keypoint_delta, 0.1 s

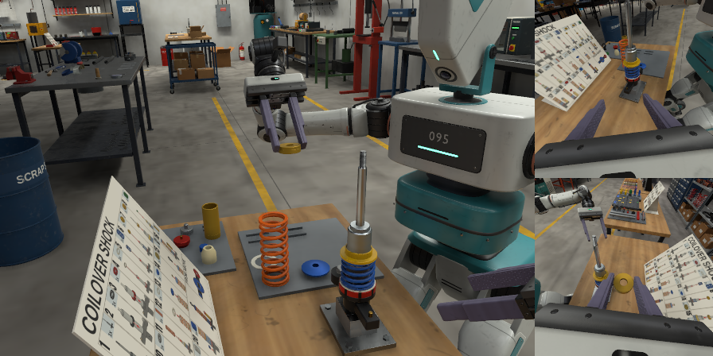R 34 253 823, 17 63 -76, -98 0 -22, 45. L 278 410 522, -55 57 61, 74 0 67, 88. Base. Camera 1357, -2 37 93, 100 4 0

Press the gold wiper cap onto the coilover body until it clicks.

R544463458489510506508511511 L500500500500500500500500500 B500500500
